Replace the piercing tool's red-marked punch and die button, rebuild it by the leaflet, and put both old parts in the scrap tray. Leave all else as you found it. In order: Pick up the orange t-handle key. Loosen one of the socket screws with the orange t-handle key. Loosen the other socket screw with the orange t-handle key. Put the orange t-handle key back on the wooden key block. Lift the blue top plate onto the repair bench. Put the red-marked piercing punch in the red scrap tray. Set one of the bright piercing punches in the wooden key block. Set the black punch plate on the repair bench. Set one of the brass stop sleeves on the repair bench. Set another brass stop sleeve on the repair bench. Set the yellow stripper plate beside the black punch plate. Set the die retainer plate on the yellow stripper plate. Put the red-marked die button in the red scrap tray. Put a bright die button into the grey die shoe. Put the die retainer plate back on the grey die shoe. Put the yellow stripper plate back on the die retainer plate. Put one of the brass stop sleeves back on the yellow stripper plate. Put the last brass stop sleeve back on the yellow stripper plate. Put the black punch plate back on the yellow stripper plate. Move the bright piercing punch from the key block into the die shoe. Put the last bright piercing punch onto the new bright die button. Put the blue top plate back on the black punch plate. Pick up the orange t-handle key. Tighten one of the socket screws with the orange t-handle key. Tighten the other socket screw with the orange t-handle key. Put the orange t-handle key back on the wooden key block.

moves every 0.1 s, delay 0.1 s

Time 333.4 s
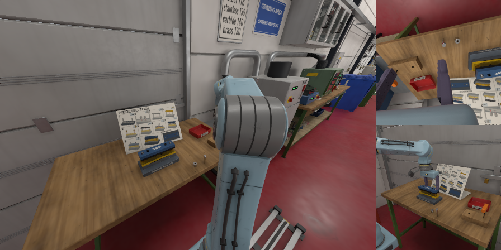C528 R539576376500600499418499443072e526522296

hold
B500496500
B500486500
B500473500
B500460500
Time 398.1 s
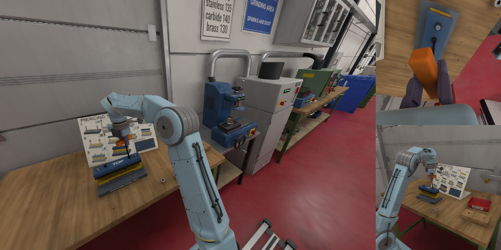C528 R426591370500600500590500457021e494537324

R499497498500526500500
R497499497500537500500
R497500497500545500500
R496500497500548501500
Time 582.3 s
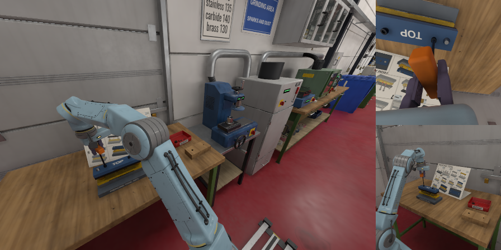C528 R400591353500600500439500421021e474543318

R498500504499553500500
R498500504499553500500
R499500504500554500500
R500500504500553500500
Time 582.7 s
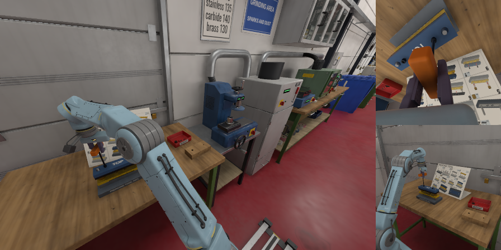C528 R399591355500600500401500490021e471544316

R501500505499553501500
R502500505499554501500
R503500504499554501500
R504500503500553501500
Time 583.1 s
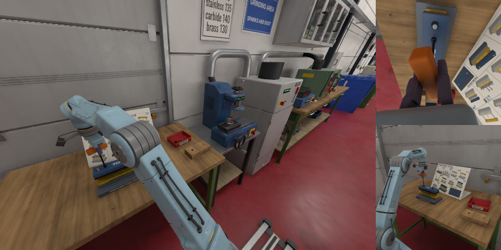C528 R399591357500600500424500565021e468545314

R504500502500553501500
R504500501500553500500
R505500500499552501500
R505500500500550501500e502497494
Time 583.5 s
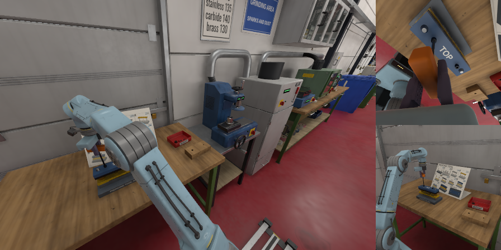C528 R401591358500600500495500600021e467544310

R504500499500543501500
R502500499500530500500
R501500499500516500500
R500499500500502500500
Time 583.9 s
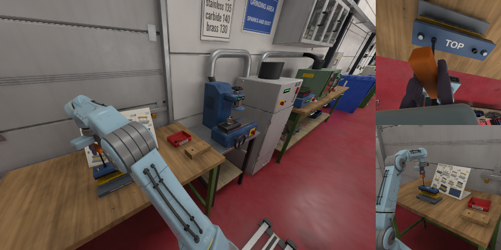C528 R403591358500600500548500588021e467543308

R500497500500495500500
R500493500500495500500
R499493501500490500500
R498496501500478500500
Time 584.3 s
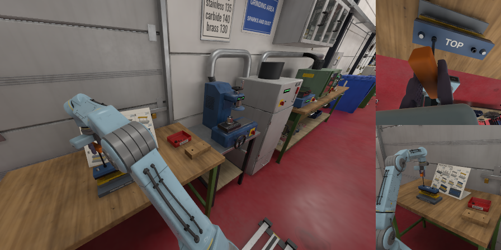C528 R403589358500600500543500590021e468543308

R497499501500466500500
R496500500500456499500
R495500500500450499500
R495500499500448499500
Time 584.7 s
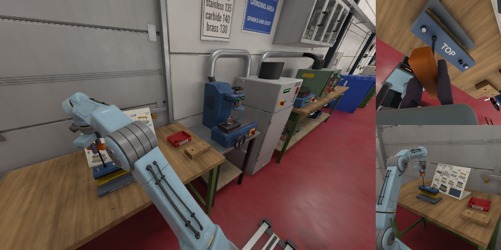C528 R401588358500600500488500599021e468544310

R496500498500449500500
R496500497500448500500
R497500497500448499500
R498500496501449499500
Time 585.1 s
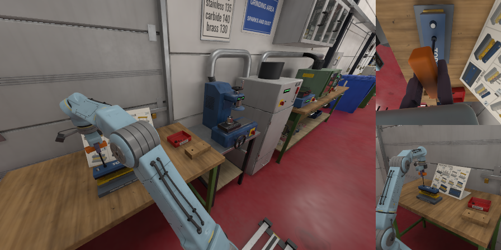C528 R399588357500600500421500562021e468545314

R498500495500448500500
R500500495500447500500
R500500495501446499500
R501499495501447499500
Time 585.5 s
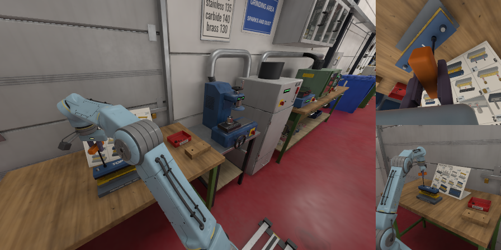C528 R399589355500600500401500486021e470545315

R502500495500448499500e509498507
R504500496500448500500
R504500497500448500500
R504500497500448500500
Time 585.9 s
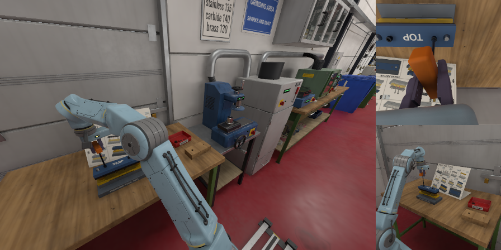C528 R400589353500600500432500426021e473544318

R504500499500449500500
R505499500501448500500
R505500500501448500500
R505500501500449499500
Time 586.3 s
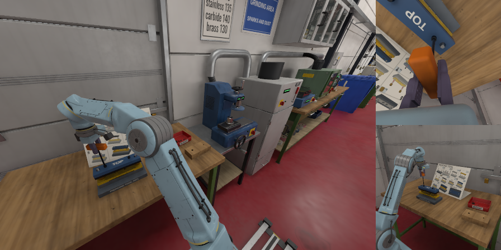C528 R402589353500600500515500401021e476543320

R505500503500450499500
R503500503500450500500
R503500504500450500500
R502500504500452500500
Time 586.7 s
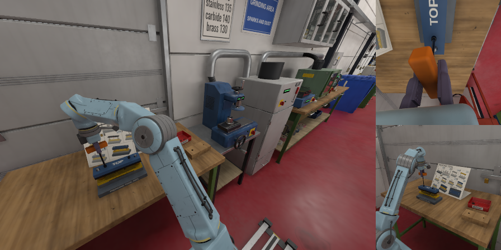C528 R404589354500600500574500432021e479543323

R502500504500456500500e504504509
R501500503501463500500e503504509
R500500503500474500500
R500501501500485500500
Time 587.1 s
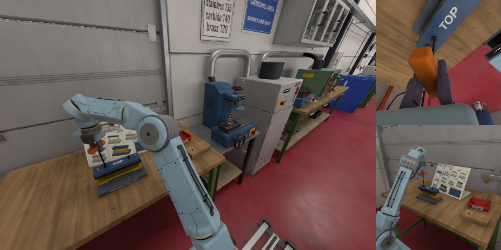C528 R404589355500600500600500496021e480544326

R500504501500494500500
R500505500
R500504500
R501503500
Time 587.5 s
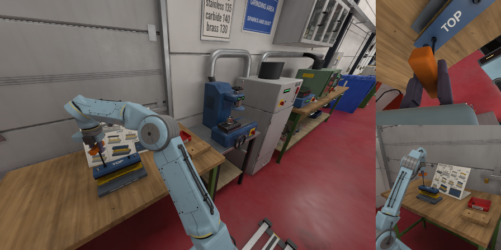C528 R404590356500600500600500505021e481545327

hold
hold
R500500499500510499500
R500500498500522500500
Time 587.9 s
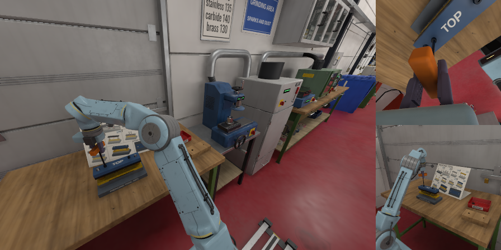C528 R404591356500600500600500505021e481545328

R499500497500535500500
R499500496500546500500
R498500496500550500500
R497500496500550500500
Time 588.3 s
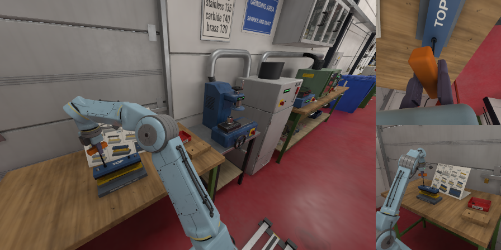C528 R404591354500600500590500456021e480543325

R496500497500550500500
R496500497500549500500
R495500498500550500500
R495500499500552500500
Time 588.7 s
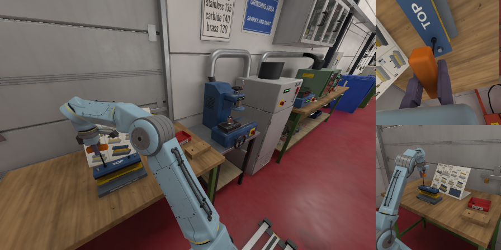C528 R402591353500600500526500403021e478543321

R495500500500552501500
R495500501500553501500
R495500502500552500500e493503498
R496500503500553500500
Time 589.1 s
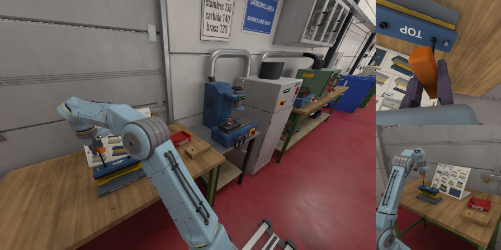C528 R400591353500600500449500414021e474543318

R497500504499554501500
R498500504499553501500
R498500504500552501500
R499500504500553501500
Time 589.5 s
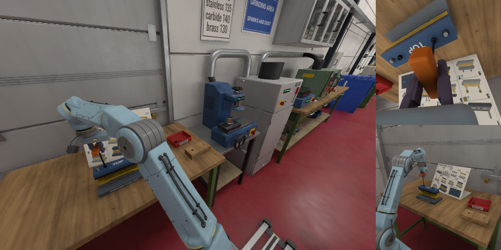C528 R399591355500600500403500476021e471544317

R500500505499554501500
R501500505499553501500
R502500504499552501500
R503500503500552500500
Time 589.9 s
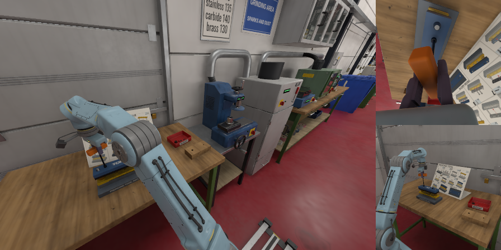C528 R399591357500600500416500554021e469545314

R503500503500553500500
R504500502500553501500
R505500501499553501500
R505500500500551501500
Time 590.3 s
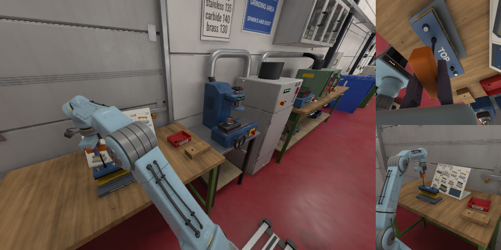C528 R401591358500600500480500598021e467544311

R504500499500548501500
R504500499500539501500
R502500499499528500500
R501499500500514500500
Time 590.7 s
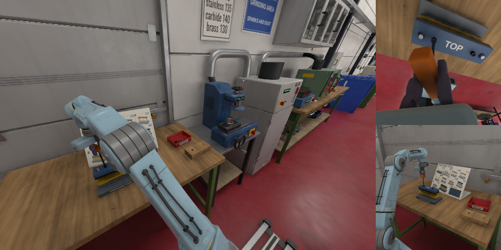C528 R403591358500600500539500592021e467543307

R500499500500500500500
R500496500500494501500
R500493500500494500500
R499493500500488500500e502501506
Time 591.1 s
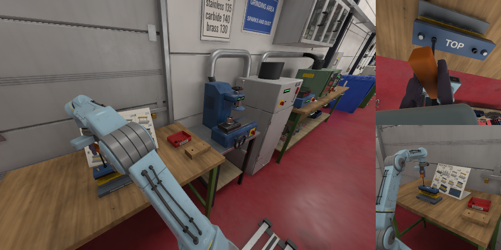C528 R403590358500600500545500589021e467543307

R497497501500476500500e502502509
R497499502500463500500
R496500500500454499500
R495500499500451499500
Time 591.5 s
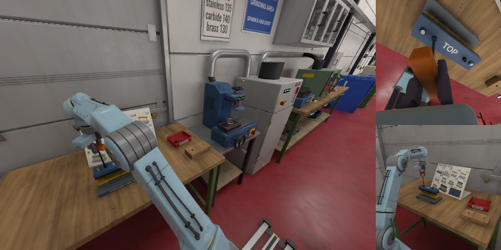C528 R402589358499600500504500600021e468544310

R495500499500449499500
R496500498501447500500
R496501497500447500500
R497500496500449499500
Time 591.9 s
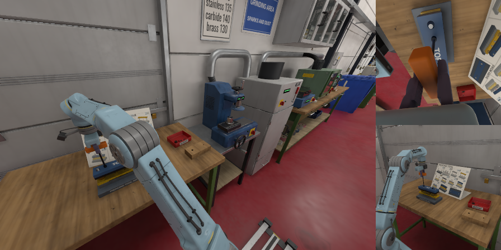C528 R400589358500600500439500579021e468545313

R497500496501447499500
R499499495501446500500
R500499495500445500500
R501500495500447499500
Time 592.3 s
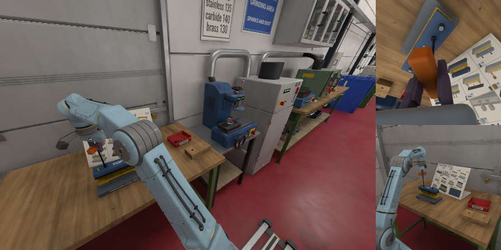C528 R399589355499600500400499501021e469545315

R502501495500448499500
R503500495501447500500
R503500497501448500500e509498507
R504500497500448499500
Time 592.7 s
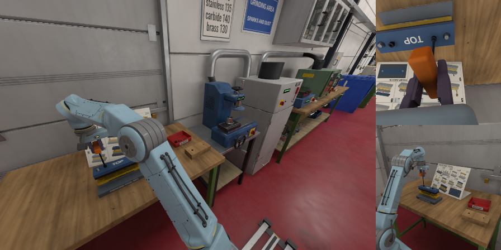C528 R400589353500600500430500429021e472544317

R504500498500448499500
R505499498500448500500
R505499500501448500500
R505500501501448500500
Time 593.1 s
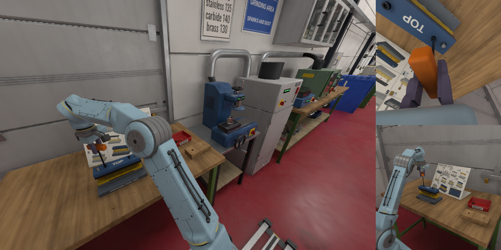C528 R402589353500600500501500400021e476543320

R504500501500449500500
R504499503500451500500
R503500504500451500500
R503500504500450499500
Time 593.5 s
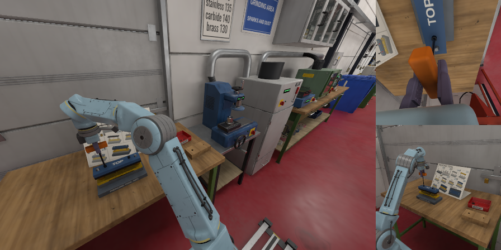C528 R403589354500600500571500429021e479543322

R502500504500453499500
R502500504500457500500e504503510
R501500503500466500500e504503509
R500501502500478500500
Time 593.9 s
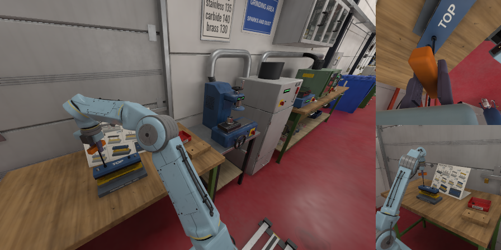C528 R404589355500600500599500483021e480544326

R499503501500488500500
R500504501
R501504500500499500500
R500504500
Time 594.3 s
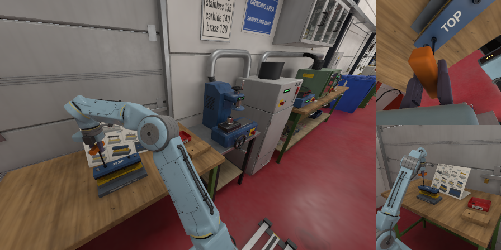C528 R404590356500600500600500505021e480545327

R500503500
hold
hold
R500500499500511500500
